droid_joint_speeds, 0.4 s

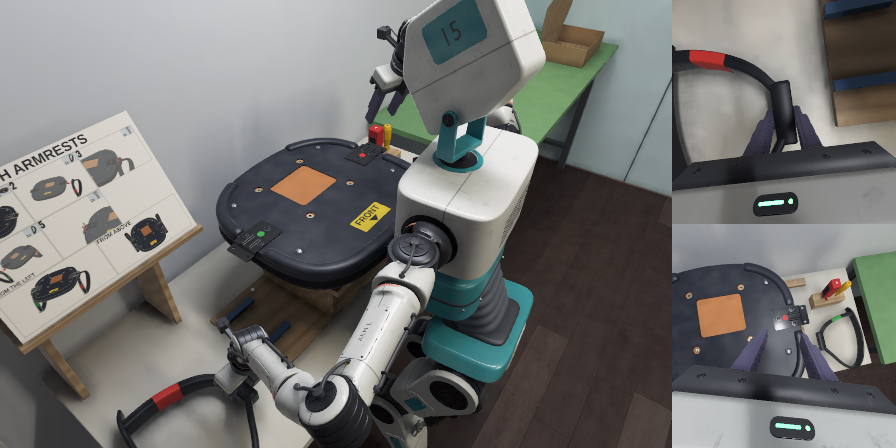R joints 152 36 -96 118 122 -102 102, 337 -163 476, 41 -19 -89, -41 -91 0, 60. L joints 91 99 -120 118 66 -47 22, 361 465 47, 34 -1 -94, -9 -100 -2, 36. Torso joints 329. Base. Camera -170 805 1057, 42 -62 -66, -84 -54 -3

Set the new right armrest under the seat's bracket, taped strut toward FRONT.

[0.00, 0.00, 0.00, 0.00, 0.00, 0.00, 0.00, 0.53, 0.24, 0.48, 0.53, 0.40, 0.62, -0.61, -0.63, 0.80, 0.001, 0.000, 0.000, 0.000]
